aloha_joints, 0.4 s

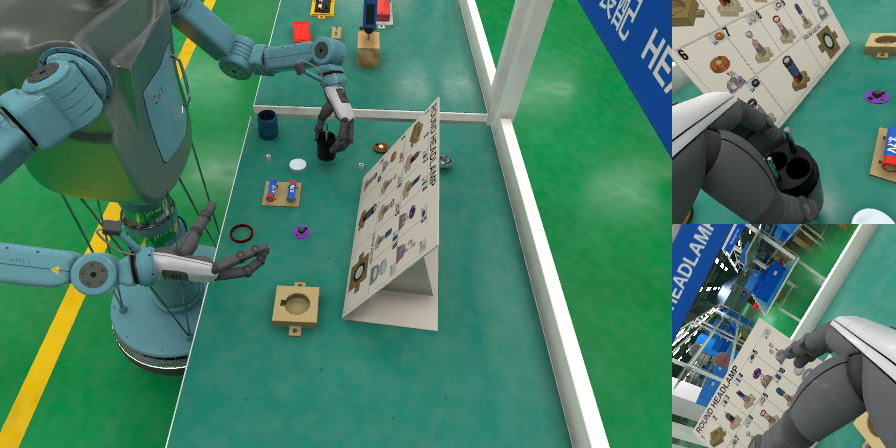R joints -67 48 49 129 11 17 155, 361 -390 262, 59 80 11, 80 -55 -24, 96, tips 15 -12 123, 21 106 124, 4 106 125. L joints 38 16 -23 90 60 -81 -4, 492 65 79, -32 -35 -88, -74 67 0, 43, tips 15 -13 124, 21 -70 126, 3 -71 126. Torso joints 304. Base. Camera 543 -945 904, -2 67 -75, 100 4 1
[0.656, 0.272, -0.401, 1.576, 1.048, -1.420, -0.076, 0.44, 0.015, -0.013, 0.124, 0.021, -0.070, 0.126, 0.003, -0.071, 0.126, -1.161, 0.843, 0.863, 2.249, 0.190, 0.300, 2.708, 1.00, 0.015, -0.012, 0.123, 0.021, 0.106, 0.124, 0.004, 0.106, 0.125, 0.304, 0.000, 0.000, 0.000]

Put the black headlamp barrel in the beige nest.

[0.533, 0.198, -0.512, 1.851, 0.622, -1.323, 0.479, 0.29, 0.017, -0.042, 0.118, 0.020, -0.051, 0.120, 0.004, -0.060, 0.122, -1.162, 0.842, 0.864, 2.250, 0.190, 0.299, 2.708, 1.00, 0.015, -0.012, 0.123, 0.021, 0.106, 0.124, 0.004, 0.106, 0.125, 0.304, 0.000, 0.000, 0.000]
